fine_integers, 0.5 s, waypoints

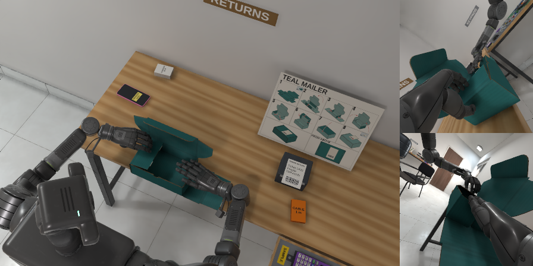R 471 -117 804, -1 58 -81, 13 81 58, 27, tips 48 106 74, 27 144 96, 4 153 102, -18 145 97, -41 122 85. L 491 114 880, 33 -52 -79, -3 83 -56, 47, tips 15 -16 124, 21 -79 126, 4 -77 125, -12 -78 122, -27 -79 109. Base. Camera -139 -363 2257, 49 19 -85, 43 -90 5
47053,-11672,80357,-1927,-29361,-9453,2733,4844,10610,7390,2679,14366,9647,435,15320,10218,-1801,14522,9713,-4058,12243,8492,49062,11373,87996,-1785,26999,-8150,4686,1472,-1624,12438,2114,-7923,12578,400,-7697,12531,-1203,-7765,12162,-2714,-7913,10940,0,0,0

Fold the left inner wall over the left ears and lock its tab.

46607,-11793,79052,-2042,-29218,-9006,2967,5038,10382,7708,2687,14377,9634,438,15332,10205,-1809,14525,9711,-4059,11444,9341,49608,11111,86142,-804,26422,-3939,2434,1573,-2425,12338,2128,-7377,12527,400,-7453,12481,-1202,-7128,12166,-2714,-7418,10941,-4,-7,3
